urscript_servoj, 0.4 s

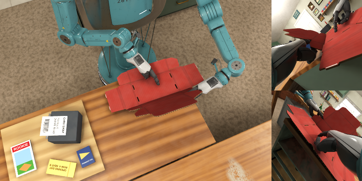R joints 6 14 -44 127 -15 -70 30, 393 -35 -7, 21 8 -97, 92 31 23, 0, tips 33 78 95, 27 119 117, 5 41 64. L joints 45 18 -20 55 96 -72 -87, 570 116 -5, 11 -53 -84, -17 82 -54, 0, tips 29 -84 88, 26 -137 104, 5 -34 78. Torso joints 268. Base. Camera 784 -237 930, -34 13 -93, 37 93 -1
servoj([0.1112, 0.2437, -0.7707, 2.2107, -0.2686, -1.2262, 0.5188]) # right
rq_move(255) # right
set_thumb([0.033, 0.078, 0.095]) # right
set_index([0.027, 0.119, 0.117]) # right
set_middle([0.005, 0.041, 0.064]) # right
servoj([0.7863, 0.3085, -0.3560, 0.9549, 1.6701, -1.2621, -1.5263]) # left
rq_move(255) # left
set_thumb([0.029, -0.084, 0.088]) # left
set_index([0.026, -0.137, 0.104]) # left
set_middle([0.005, -0.034, 0.078]) # left
set_torso([0.268])
set_base([0.000, 0.000, 0.0000])

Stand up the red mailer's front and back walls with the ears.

servoj([0.1235, 0.2409, -0.7697, 2.1773, -0.2366, -1.2484, 0.5044]) # right
set_thumb([0.032, 0.078, 0.095]) # right
set_index([0.029, 0.103, 0.124]) # right
set_middle([0.005, 0.040, 0.064]) # right
servoj([0.7886, 0.3090, -0.3544, 0.9577, 1.6742, -1.2642, -1.5253]) # left
set_thumb([0.029, -0.083, 0.087]) # left
set_index([0.027, -0.146, 0.093]) # left
set_base([0.000, 0.000, 0.0001])
